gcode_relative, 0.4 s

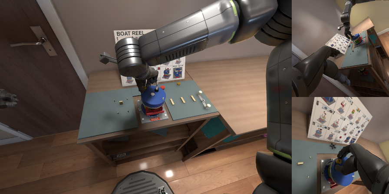R 487 -96 131, -2 -5 -100, 83 -56 1, 26, tips 15 27 125, 24 68 126, 6 68 125, -10 40 63, -22 40 56. L 389 345 186, 21 -45 -86, -37 78 -50, 96, tips 15 12 123, 21 -106 124, 4 -106 125, -13 -107 122, -28 -104 102. Base. Head -13 40. Camera 157 -17 459, 63 -17 -76, -22 -97 4

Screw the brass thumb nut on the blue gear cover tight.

T1 G91 G1 X-0.6 Y-1.2 Z0.8 A1.7 B1.7 C43.6 S25.8
T1 M100 (ring) 0.1 -0.2 2.5
T1 M100 (little) -0.2 0.3 1.1
